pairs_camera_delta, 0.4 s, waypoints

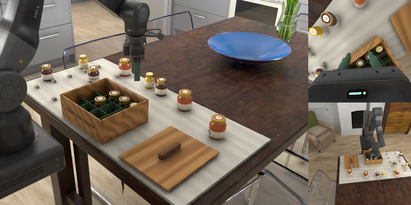R -66 -105 1248, -2 87 49, 17 49 -86, 55. Base. Camera 697, 2 -87 -50

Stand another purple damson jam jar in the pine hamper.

position x=+89 y=-37 z=+113 rotation rx=+0.2 ry=+0.1 rz=-0.1 | base forward=+0 left=+0 turn_left=+0.0
